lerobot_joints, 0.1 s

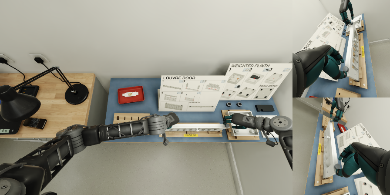R joints 21 57 -33 74 100 -66 -85, 484 -414 991, 2 0 -100, 27 96 1, 32, tips 15 23 124, 23 70 125, 7 71 125, -10 40 66. L joints 23 18 -66 103 12 -62 28, 391 -78 991, -1 0 -100, -74 68 1, 32, tips 15 -23 125, 23 -70 126, 6 -71 125, -10 -40 66. Torso joints 593. Base. Head 16 67. Camera 216 16 1733, 38 10 -92, 27 -96 0
{"right_j1.pos": 20.5, "right_j2.pos": 56.6, "right_j3.pos": -32.9, "right_j4.pos": 73.6, "right_j5.pos": 100.4, "right_j6.pos": -65.6, "right_j7.pos": -85.4, "right_grip.pos": 34, "right_thumb_x.pos": 15.0, "right_thumb_y.pos": 23.1, "right_thumb_z.pos": 124.2, "right_index_x.pos": 23.3, "right_index_y.pos": 70.2, "right_index_z.pos": 124.9, "right_middle_x.pos": 6.6, "right_middle_y.pos": 70.7, "right_middle_z.pos": 124.9, "right_ring_x.pos": -9.8, "right_ring_y.pos": 39.8, "right_ring_z.pos": 65.9, "left_j1.pos": 23.1, "left_j2.pos": 18.2, "left_j3.pos": -66.1, "left_j4.pos": 103.1, "left_j5.pos": 12.5, "left_j6.pos": -62.4, "left_j7.pos": 27.9, "left_grip.pos": 33, "left_thumb_x.pos": 15.1, "left_thumb_y.pos": -23.2, "left_thumb_z.pos": 124.7, "left_index_x.pos": 23.4, "left_index_y.pos": -69.9, "left_index_z.pos": 125.6, "left_middle_x.pos": 6.5, "left_middle_y.pos": -70.6, "left_middle_z.pos": 124.9, "left_ring_x.pos": -10.0, "left_ring_y.pos": -40.3, "left_ring_z.pos": 66.2, "t1.pos": 593.1, "forward.pos": 0.0, "left.pos": 0.0, "turn_left.pos": 0.0, "pan.pos": 15.6, "tilt.pos": 67.0}

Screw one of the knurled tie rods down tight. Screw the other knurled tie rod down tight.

{"right_j1.pos": 32.8, "right_j2.pos": 49.6, "right_j3.pos": -39.2, "right_j4.pos": 61.0, "right_j5.pos": 96.1, "right_j6.pos": -85.3, "right_j7.pos": -108.7, "right_grip.pos": 34, "right_thumb_x.pos": 15.1, "right_thumb_y.pos": 22.7, "right_thumb_z.pos": 124.3, "right_index_x.pos": 23.3, "right_index_y.pos": 70.2, "right_index_z.pos": 124.9, "right_middle_x.pos": 6.6, "right_middle_y.pos": 70.8, "right_middle_z.pos": 124.8, "right_ring_x.pos": -9.9, "right_ring_y.pos": 40.2, "right_ring_z.pos": 65.4, "left_j1.pos": 16.1, "left_j2.pos": 10.3, "left_j3.pos": -63.7, "left_j4.pos": 102.0, "left_j5.pos": -9.1, "left_j6.pos": -76.3, "left_j7.pos": 51.7, "left_grip.pos": 33, "left_thumb_x.pos": 15.2, "left_thumb_y.pos": -23.3, "left_thumb_z.pos": 124.8, "left_index_x.pos": 23.4, "left_index_y.pos": -69.8, "left_index_z.pos": 125.6, "left_middle_x.pos": 6.5, "left_middle_y.pos": -70.6, "left_middle_z.pos": 124.9, "left_ring_x.pos": -10.0, "left_ring_y.pos": -40.2, "left_ring_z.pos": 65.4, "t1.pos": 592.4, "forward.pos": 0.0, "left.pos": 0.1, "turn_left.pos": 0.0, "pan.pos": 15.6, "tilt.pos": 67.0}
